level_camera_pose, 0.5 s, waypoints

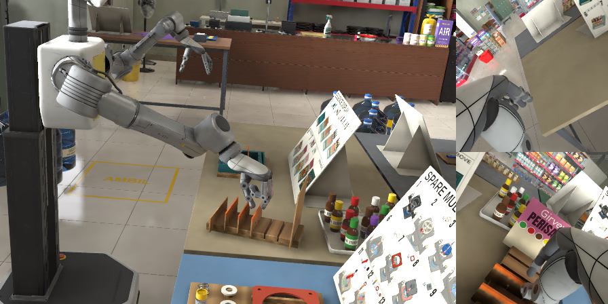R 124 574 1285, 13 99 -3, 95 -13 -29, 4, tips 16 36 134, 17 65 136, 7 47 80, -11 43 71. L -117 408 2308, 0 100 0, -100 0 -5, 104, tips 9 10 133, 25 -112 135, 7 -113 135, -11 -113 131. Base. Camera 655, 2 32 95, 100 -7 0
R531643571513599497595487471004t500500500i500500500m500500500r500500500 L471602827500600500400500495104t500500500i500500500m500500500r500500500 B500500500

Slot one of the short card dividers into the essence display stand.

R531648571513599497595487471000t501508500i501490500
